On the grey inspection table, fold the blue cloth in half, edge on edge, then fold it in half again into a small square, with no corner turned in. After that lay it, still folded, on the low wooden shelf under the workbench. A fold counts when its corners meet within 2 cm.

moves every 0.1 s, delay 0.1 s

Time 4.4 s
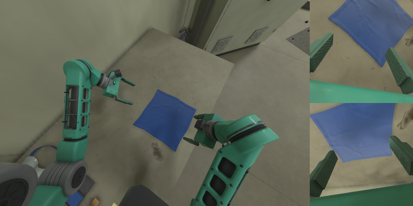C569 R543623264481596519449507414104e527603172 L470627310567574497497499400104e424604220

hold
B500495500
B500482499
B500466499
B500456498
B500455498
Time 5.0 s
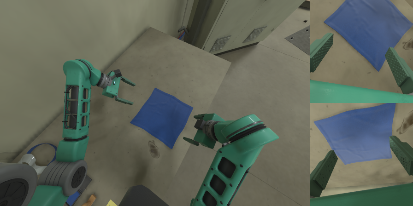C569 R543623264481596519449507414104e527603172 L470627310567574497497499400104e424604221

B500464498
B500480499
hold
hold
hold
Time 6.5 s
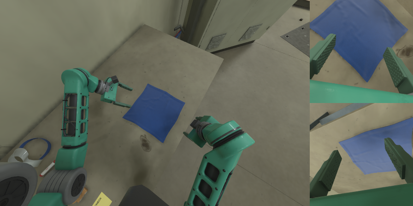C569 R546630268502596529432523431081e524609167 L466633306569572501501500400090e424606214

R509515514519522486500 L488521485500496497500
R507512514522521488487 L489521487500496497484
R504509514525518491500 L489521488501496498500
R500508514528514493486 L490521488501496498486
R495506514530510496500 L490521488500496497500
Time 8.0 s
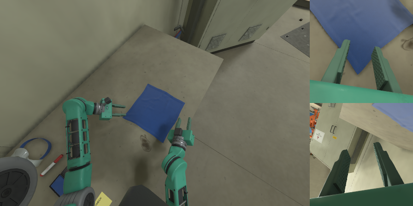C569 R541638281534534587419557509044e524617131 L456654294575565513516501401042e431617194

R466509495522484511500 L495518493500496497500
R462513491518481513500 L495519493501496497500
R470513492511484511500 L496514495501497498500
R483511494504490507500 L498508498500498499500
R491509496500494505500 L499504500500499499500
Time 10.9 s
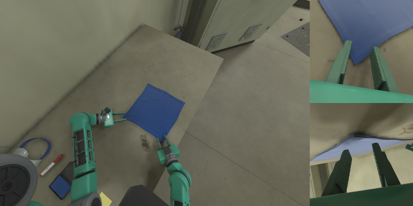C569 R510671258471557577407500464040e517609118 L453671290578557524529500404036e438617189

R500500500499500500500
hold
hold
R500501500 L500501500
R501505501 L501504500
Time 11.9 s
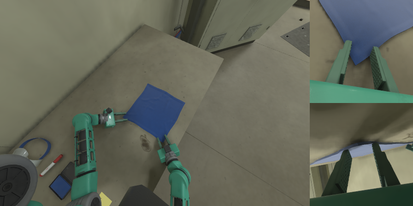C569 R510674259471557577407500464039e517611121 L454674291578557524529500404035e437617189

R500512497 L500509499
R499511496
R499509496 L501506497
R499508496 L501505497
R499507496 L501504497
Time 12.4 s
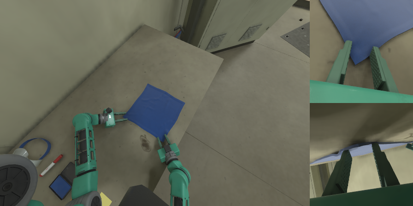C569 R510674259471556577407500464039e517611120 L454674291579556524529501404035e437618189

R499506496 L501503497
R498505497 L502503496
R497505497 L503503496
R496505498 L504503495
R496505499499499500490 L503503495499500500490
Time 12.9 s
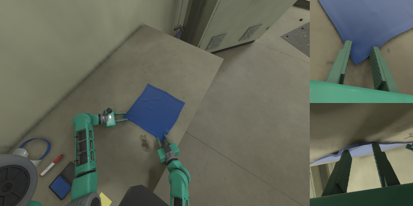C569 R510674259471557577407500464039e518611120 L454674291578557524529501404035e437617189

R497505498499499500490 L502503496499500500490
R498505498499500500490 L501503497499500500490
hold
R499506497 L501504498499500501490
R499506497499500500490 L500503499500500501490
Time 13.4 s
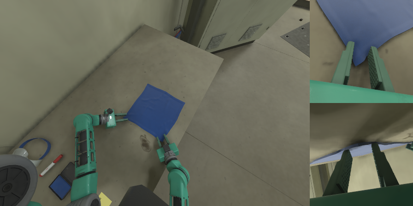C569 R509674260471557577407500464034e518611121 L455674290579557524529500404026e437617188

R500505497499500500490 L500503498500500501490
R500505497499499500490 L500503498499500500490
R500505497499499500490 L500503498499500500490
R499505498499500500491 L500503499500500500492
R499505498498500500493 L500503499500500501495
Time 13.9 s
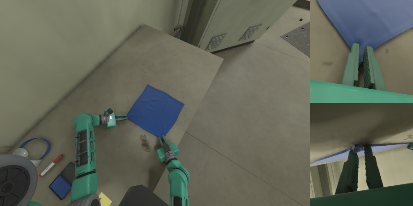C569 R509675260470556577407500464008e518611121 L455675290579557524529500404006e437617188

hold
R500505497 L499503499
hold
L499503499499500500490
R500506497
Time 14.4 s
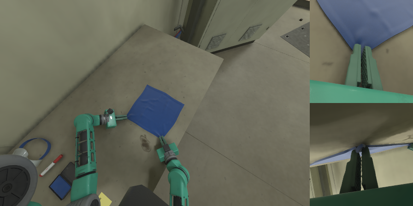C569 R509675260470557577407500464005e518612121 L455675290579557524529500404005e437617188

hold
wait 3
R500505497499500499500
hold
hold
hold
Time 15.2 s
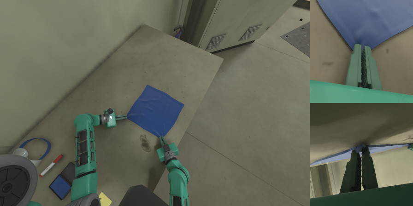C569 R509675260470557577407500464005e518611121 L455675290579557524529500404004e437617188

R500506497
hold
hold
hold
R500505497
hold
hold
R500506497
hold
hold
hold
R500505497
L499504498
hold
R500506497 L499503498
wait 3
R500505497
hold
hold
R500506497
hold
hold
L499504498
R500505497
hold
hold
R501494500499499500500 L502492500500502501500
R502482503499497500500e495503502 L504479503500505500500e497498500
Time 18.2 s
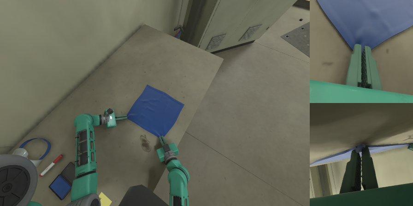C569 R509675260470557577407500464005e518611121 L455675290579557524529500404004e437617188

R505466510500495501500 L508464509500508499500
R507458518501493501500 L511457515500511499500
R510456524502491501500 L515456521500513499500
R513459527502489501500 L518458525500515498500
R518467532501488501500 L522465531499517497500
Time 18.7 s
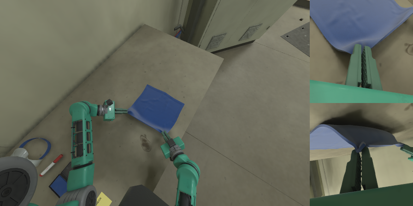C569 R513656268460555573412499452005e515614131 L461655297583556509511500401004e429619199

R521476537501487502500 L524474536499518497500
R524487540499490505500e508507538 L525487540495516498500e487509570
R526498540496493508500 L525497541491512499500
R526509538493495511500 L524508540487508500500
R526515539491497513500 L524516540486506501500
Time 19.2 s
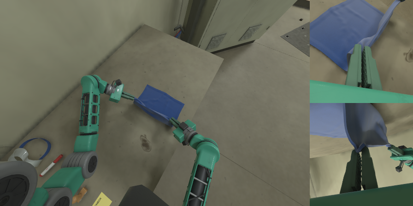C569 R524651287443552564421489439005e523618160 L473650316584552482487488402004e424622233

R525522537490501512500 L523522540486503502500
R524527535490503511500 L521527537486500504500
R523531532490505510500 L519531534486496504500
R521531530491507509500 L517531532488493505500
R516527524493506506500 L513528526491493504500
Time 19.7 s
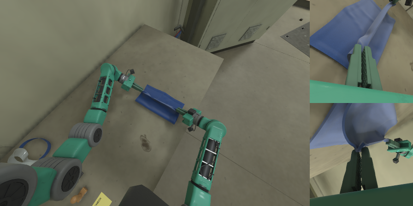C569 R536663304436550558423464447004e534616184 L484662334581550470488464407004e426617259

R511521516495505504500 L508521518495495503500
R506512507 L503513509497497502500
hold
R500502499
hold
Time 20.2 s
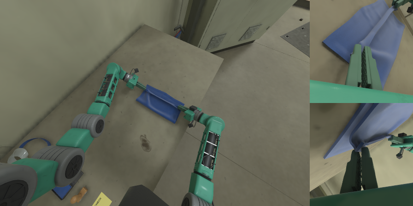C569 R539669309436550559423459452004e537615189 L486668339581550471493459409004e427615265

hold
R500500500499500500500
R501501501498501501500 L500500501498499501500
R503501504496503503500 L501500502495497502500
R504501506494505505500 L501500503493495503500
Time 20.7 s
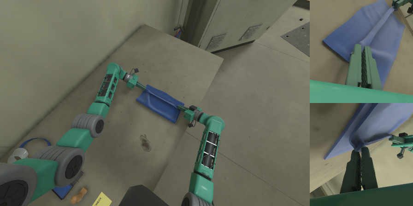C569 R539669309437551559423457453004e537615189 L486668339581550471494457410004e427615265

R505499507493506507500 L501500503491494503500
R505500506493506507500 L501500502491494503500
R504500506494505506500 L501500502492495503500
R503499504496503504500 L501500501494496502500
R502500502 L500501501497498501500
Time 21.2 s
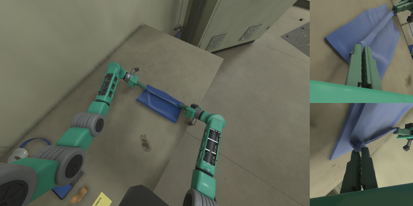C569 R541669312436550559424444466004e540613193 L487668340582550471505445417004e427614267

R501500500499501500500
hold
hold
hold
hold
R501500502
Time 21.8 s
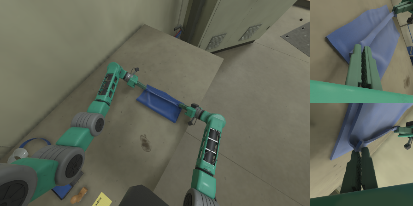C569 R541669312437551559424444467004e539613193 L487668340582550472506444417004e427614267

R502500503
R503500504
R503500503500500500540 L500499500500500500540
R502500502500500500540 L500499500500500500540
R501499500500500500540 L499499500500500500540
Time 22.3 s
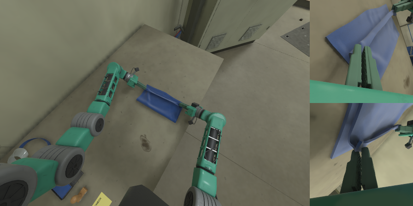C569 R542669314437550559424444467005e540612195 L487668340582550472505444417004e427614267

R502499499500500500540 L498499501500500500540
R502498499500500500535 L497498501500500500538
R503498498 L497497502
R505497497500500500523 L496497503500500500526
R512495492 L493495506502501500500
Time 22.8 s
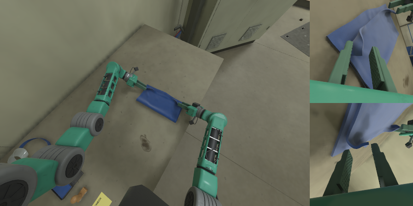C569 R543668313437551559424444467046e541612195 L486667341582550472506444417041e427614267

R520492488501499499513 L490492508505502500513
R526490481506497496500 L490487507508503499500
R527490475512495492509 L492485504509503499503
R522492471519492488500 L496486499509503499500
R517493471524489485506 L501488494508503499504
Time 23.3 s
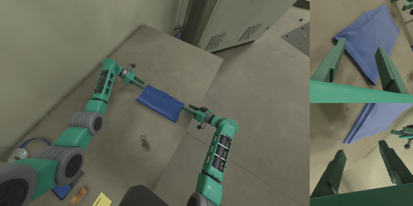C569 R554663303438548562422458454064e541614187 L482661344581553475501455411057e426613266

R513494471527488483500 L506489491507503499500
R511495470528487482506 L510490488507502499503
R507498468528487483500 L513492485507502499500
R505499467528487483504 L516494482506503499503
R503501466528488483500 L520495481506503499500
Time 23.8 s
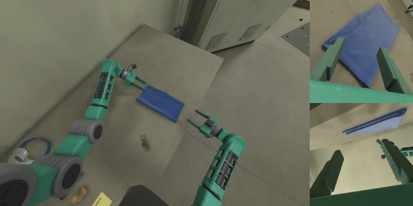C569 R559662290437537568428503431076e539618178 L486657338581555478498465406065e426616259

R502501466529488482500 L522497479507503499500
R498504465528488483500 L524500477507502499500
R496505466528487483500 L526502476507502499500
R494507468528487483500 L528504476507502499500
R493509469528487482500 L529505476507503499500
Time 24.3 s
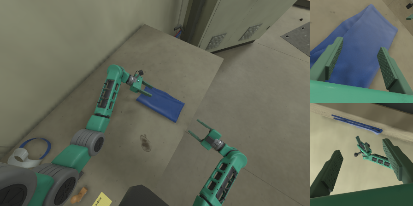C569 R559663271430521568455561435077e534623169 L499657326580556481493478403066e428620246

R491511470528488482500 L529508476507503499500
R489512473528488483500 L528510477507503499500
R487512477528487483500 L526512478507502499500
R486512481528487483500 L524513481507502499500
R486513486528488482500 L521514483507502499500
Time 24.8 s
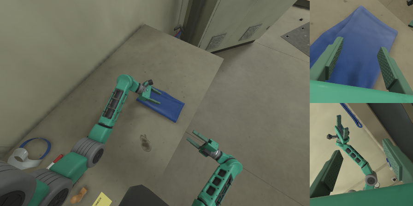C569 R553669259421512561489594467077e533626167 L512662315580557485488490401066e428623237

R485514491525489484500 L517515487506503499500
R485513497518491488500 L512514491506502499500
R486510501511495493500 L507513495506502499500
R491506502 L503508497
R495503500501499499500
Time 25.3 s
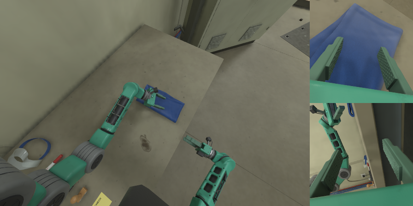C569 R547674257417510554508599494077e534627168 L518668311581558487485499401066e428624233

hold
hold
R501500500
L499502500
L500505500
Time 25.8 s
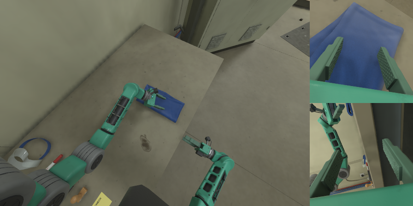C569 R547675257416511554509599495077e534627169 L518668311581558487485500401066e428625233

L500507500
L500506500
L500505500
L500505500
L500506500
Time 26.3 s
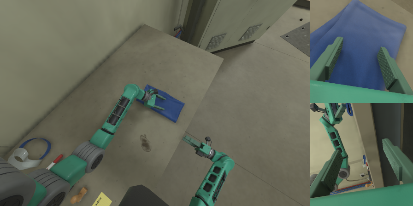C569 R547675257416511554509599494077e534627169 L518671311581558487485500401066e428625233

L500506500
hold
hold
L501501496
L503501489
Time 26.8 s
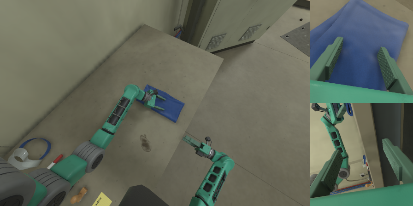C569 R547675257416511554509599494077e534627169 L518672311581557487485500401066e428625233

L506502478500501500500
L508502469
L509502463500502500500
L509502460
L510502459
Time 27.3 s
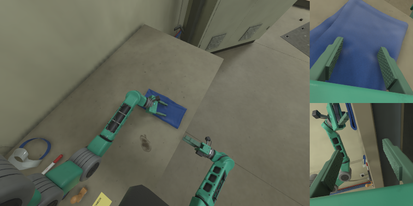C569 R547675257416511554509599495077e534627169 L522673297581557486483500401066e424625224

L510502459499502500500
L510502459
L509502459500502500500
L509502460
L509502460500502501500
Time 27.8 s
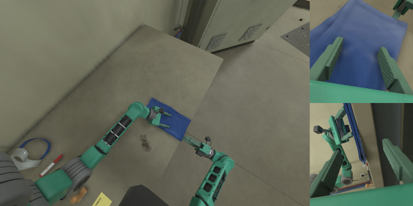C569 R547675257416511554509599495077e534627169 L526673280581557485481500402066e418625216

L508502466
L506502473
L504502482499501500500
hold
L500502497
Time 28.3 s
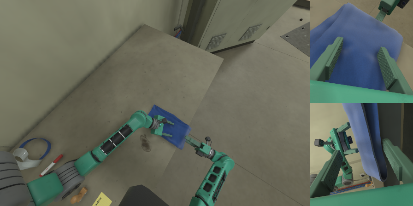C569 R547675257416511554509599494077e534627169 L530673267580558483480500402066e412623212

hold
hold
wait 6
R498501501 L497490500500495500500
R496501502 L492477501500490500500
R494501502 L478463505501483499500
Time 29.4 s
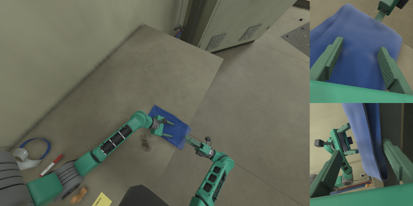C569 R546675257416511554509599495077e533627169 L529670267581557486483500401066e409622210

R495500502500500500485e498499499 L463456511501479498500e466483462
R498499501e499501499 L448458515501478498500
R501500499500500500470 L440464518500479498500
R504499498 L435470520500481498500
R505500497500500500460 L433475520501483498500
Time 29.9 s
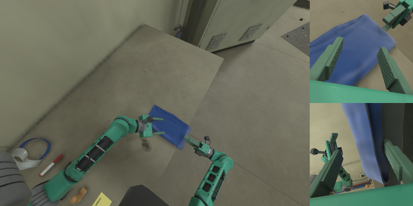C569 R545674257416510554509599495077e533627168 L507651273582555514517501401066e397609186

R505499497500500500460 L434480520501484498500
R504499498500500500460 L436484520501486499500
R503498499500500500461 L437487520500487499500
R501498500 L438489521500488499500
R500497501e500499500 L438491521501488499500e585506506
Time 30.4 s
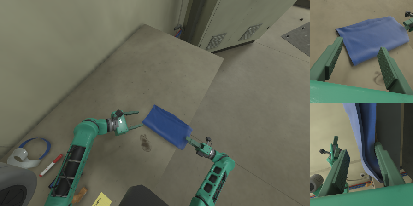C569 R547674256416510554509599495043e534626169 L478642281578553533539501408066e416604166

R497497502e497499498 L435492522501488499500
R495498503e497500498 L434493523501488499500
R494499504e497501498 L430494524500488499500
R495500504 L429496525500488500500
L429497525500488500500
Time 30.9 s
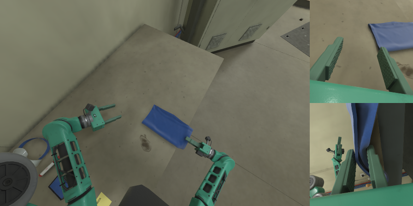C569 R545673257416511554509599494022e533627168 L443638293570551551559500419066e453612186

L436498522500489500500
L450499517500492500500
L466500512500495500500
L483501506
R500500500 Le498509504
